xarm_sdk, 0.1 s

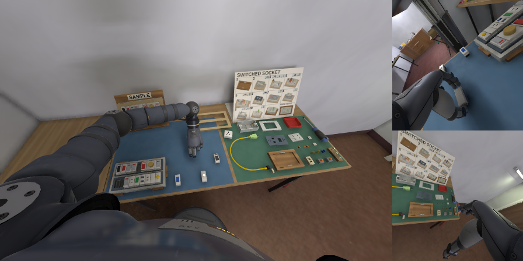R 360 -471 351, 0 0 -100, 97 -25 0, 96, tips 15 -12 123, 21 106 124, 4 106 125, -13 107 122, -28 104 102. L 453 116 30, 0 0 -100, 94 34 0, 53, tips 15 -13 124, 24 -81 125, 6 -81 126, -10 -40 66, -21 -39 60. Base. Camera 122 16 656, 59 14 -80, 23 -97 0
right.set_servo_cartesian([359.9, -470.7, 351.2, 179.9, 0.0, 75.8])
right.set_gripper_position(850)
right.move_thumb(14.9, -12.0, 123.1)
right.move_index(21.1, 105.6, 124.2)
right.move_middle(4.0, 106.3, 125.3)
right.move_ring(-12.5, 106.7, 121.6)
right.move_little(-28.1, 104.4, 102.2)
left.set_servo_cartesian([452.7, 116.2, 30.2, 179.9, 0.0, 110.2])
left.set_gripper_position(470)
left.move_thumb(15.1, -12.9, 124.3)
left.move_index(23.6, -80.8, 125.1)
left.move_middle(6.4, -81.1, 125.7)
left.move_ring(-9.6, -40.4, 65.6)
left.move_little(-21.4, -39.1, 59.6)
base.move(0.0, 0.0, 0.0)

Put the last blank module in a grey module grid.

right.set_servo_cartesian([359.8, -470.6, 351.3, 179.9, 0.0, 75.8])
left.set_servo_cartesian([452.6, 116.5, 30.6, 179.9, 0.0, 110.2])
left.set_gripper_position(451)
left.move_thumb(15.0, -15.0, 124.3)
left.move_index(23.6, -78.9, 125.1)
left.move_middle(6.4, -78.6, 125.2)
left.move_ring(-9.6, -40.1, 65.0)
left.move_little(-21.1, -39.2, 59.7)
